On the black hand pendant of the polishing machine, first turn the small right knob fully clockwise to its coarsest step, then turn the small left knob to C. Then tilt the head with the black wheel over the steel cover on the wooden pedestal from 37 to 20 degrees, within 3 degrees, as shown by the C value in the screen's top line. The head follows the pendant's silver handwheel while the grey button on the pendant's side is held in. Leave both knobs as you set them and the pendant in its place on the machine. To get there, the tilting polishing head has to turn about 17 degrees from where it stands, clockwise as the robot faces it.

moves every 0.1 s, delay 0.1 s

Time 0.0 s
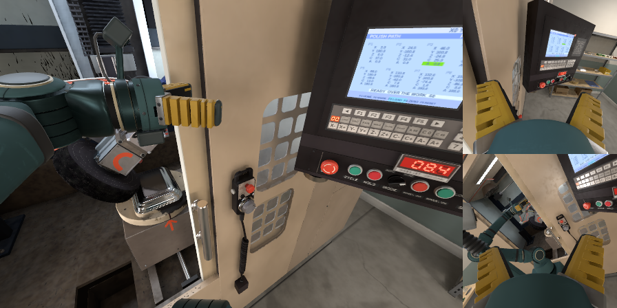C532 R589531245433507574568544558087e554525159 L490521325588507548548499412087e464535220 E558532

hold
E490497
E465489
E437480
E418474
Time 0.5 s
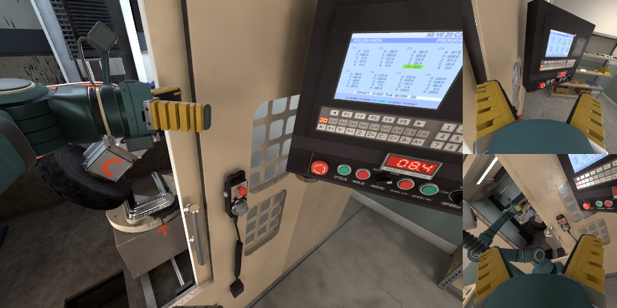C530 R588531252427507568564544563087e559525163 L483522323584507554554499416087e464536217 E554531

E421474
E445482
hold
hold
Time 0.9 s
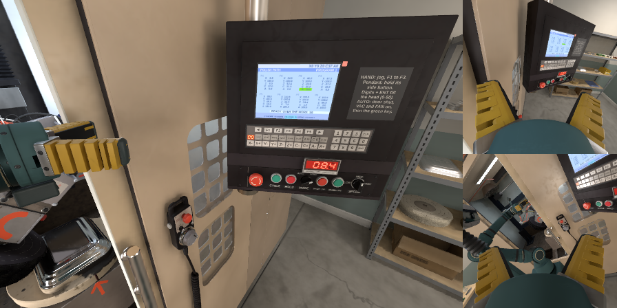C525 R576534277410507543541544580087e576527184 L454524313563507577578499437087e470538206 E536525

hold
hold
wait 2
R495505503500500500483
R489510506501499500500
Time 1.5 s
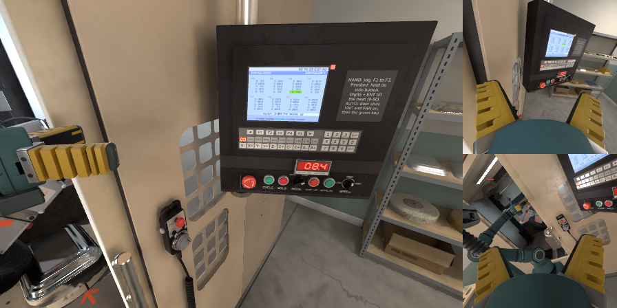C524 R575534278409507542540544580087e577527185 L453524312562507578578499438087e470538206 E535525

R483516509502499500500
R478521512502499500500
R471527515503499501500
R466531518503499501500
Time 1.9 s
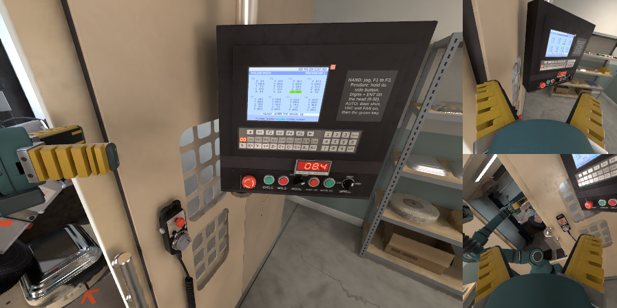C524 R567542282409505540539542582072e577526188 L453524312562507578578499438087e470538206 E535525

R465532519503498500500
R465532519503498500500
R465532519503499500500
R464532519503499500500
